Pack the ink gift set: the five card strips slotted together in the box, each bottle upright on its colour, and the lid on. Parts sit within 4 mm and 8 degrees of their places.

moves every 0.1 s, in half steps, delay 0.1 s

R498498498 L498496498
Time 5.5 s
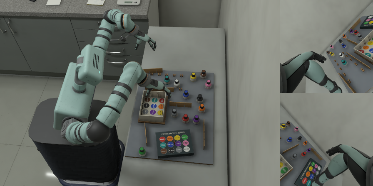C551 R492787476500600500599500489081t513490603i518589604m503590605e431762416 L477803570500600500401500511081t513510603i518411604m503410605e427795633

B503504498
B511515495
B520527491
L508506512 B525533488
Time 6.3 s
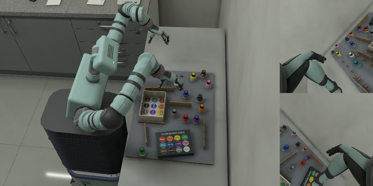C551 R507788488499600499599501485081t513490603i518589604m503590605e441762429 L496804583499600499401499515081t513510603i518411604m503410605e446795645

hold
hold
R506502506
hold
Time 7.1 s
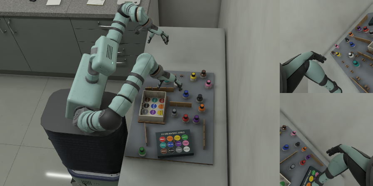C551 R505787487500600500599500485081t513490603i518589604m503590605e441762429 L494803581500600500401500515081t513510603i518411604m503410605e447795645

hold
R498490500 L498490500e502494500
R494474500500500498500e494480504 L494476500500500498500e494478500
R488458500e490464504 L490460498e488460500
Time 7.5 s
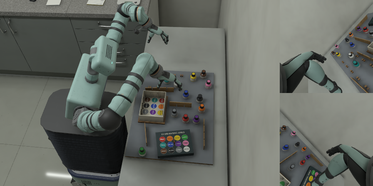C551 R505786487500600500599500485081t513490603i518589604m503590605e441761429 L495802581500600500401500515081t513510603i518411604m503410605e447794645

R488448498e488454508 L490448498e492452498
R494442498e488450510 L494440498e500450496
R498452498e492454508 L498450498e500454496
R502460498e492456506 L500456498e494454498
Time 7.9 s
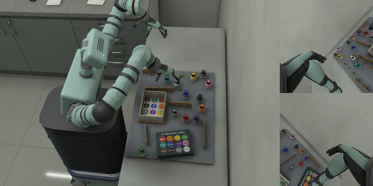C551 R503774487501600500599499485081t513490603i518589604m503590605e438751431 L493790581501600499401501515081t513510603i518411604m503410605e444784645

R502462498e492458508 L500460498e492456498
R500460498e492460506 L500460498e494458498
R498460496e492460506 L498458498e496458498
R498462498e494460506 L498462498e494458498
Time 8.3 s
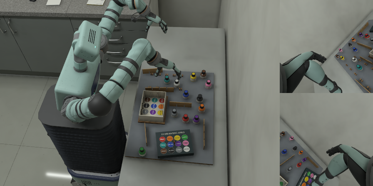C551 R504767487500600500599500485081t513490603i518589604m503590605e435741433 L493783581500600500401500515081t513510603i518411604m503410605e443773645

R500462498e496462508 L500462498e496458498
R502464498e496462508 L502462498e496458498
R502472498e496464506 L502470498e494460498
R502484498e500472502 L502480498500500500500e494466500
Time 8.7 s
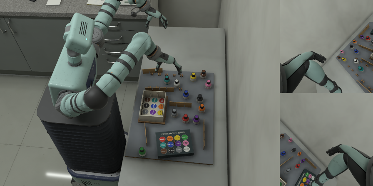C551 R504758487500600500599500485081t513490603i518589604m503590605e433732434 L494774581500600500401500515081t513510603i518411604m503410605e441764645

R502496496500500502500 L500492498
L498498496500500500500
hold
L500494498
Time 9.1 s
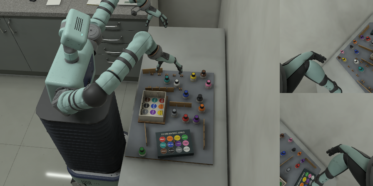C551 R505757486499600500599501485081t513490603i518589604m503590605e433728434 L494773581500600500401500515081t513510603i518411604m503410605e440759645

hold
R492494500
R494500502504500500500
R494510510512500504500
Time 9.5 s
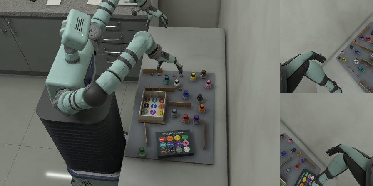C551 R505757487499600500599501485081t513490603i518589604m503590605e433728434 L495773581500600500401500515081t513510603i518411604m503410605e440759645

R495524520522500509500e512518492
R493534528535502515500e513524485
R488540539547506520500e519534479
R482542547557510526500e521542473
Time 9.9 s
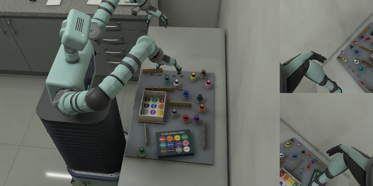C551 R503764493491597521598513485081t513490603i518589604m503590605e435732432 L495773581500600500401500515081t513510603i518411604m503410605e440760645

R476540551567514533500e521552467
R472532555578520543500e518560463
R472520553586528554500e518572459
R476502545593536564500e512576455
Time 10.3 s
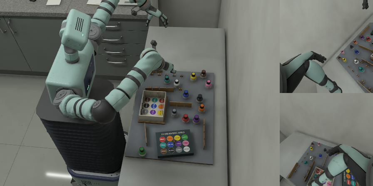C551 R498772507472567569587548488081t513490603i518589604m503590605e439742425 L494773581500600500401500515081t513510603i518411604m503410605e440759645

R483484531599544578500e504578454
R498472510602550590500
R517468483602554604500
R534472453603556616500
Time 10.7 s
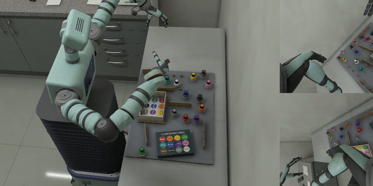C551 R497766513488486598541589518081t513490603i518589604m503590605e440759415 L495773581500600500401500515081t513510603i518411604m503410605e440760645

R551490422603558626500
R560518397606556634500
R559552379606554638500
R549588370604554642500
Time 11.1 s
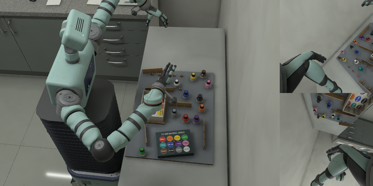C551 R510764497556446563485568572081t513490603i518589604m503590605e433778404 L495773581500600500401500515081t513510603i518411604m503410605e440760645

R527622371602554640500
R499646380600554638500
R472654397596554632500
R455638418583556619500e445536484
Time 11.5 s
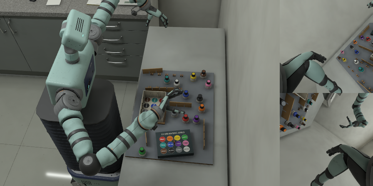C551 R517797465596527503506469595081t513490603i518589604m503590605e419792396 L494773581500600500401500515081t513510603i518411604m503410605e440760645

R451600440562554600500e466530493
R456562458541548580500e486522499
R461534472527538565500e498518502
R459520480518530555500e504516504
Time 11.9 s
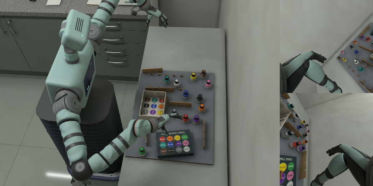C551 R507818453559581497562457566081t513490603i518589604m503590605e410798394 L494773581500600500401500515081t513510603i518411604m503410605e440759645

R455514484512526550500e508510506
R453510488510520544500e506512506
R456504490508516538500e504512504
R460502490503512532500e506510504
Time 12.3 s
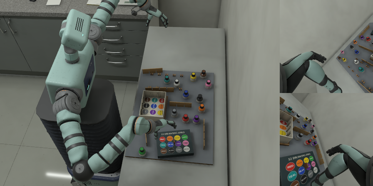C551 R497823449524597499586480548081t513490603i518589604m503590605e410801394 L495773581500600500401500515081t513510603i518411604m503410605e440759645

R466500493501508524500e506508504
R474498495501506518500e504506502
R480498495501504514500e504504502
R486498497500502510500e504504502
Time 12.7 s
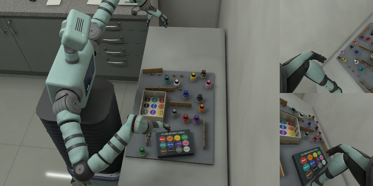C551 R488824447503600500591497540081t513490603i518589604m503590605e410803395 L495773581500600500401500515081t513510603i518411604m503410605e440759645

hold
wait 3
R498496500
R496494500
hold
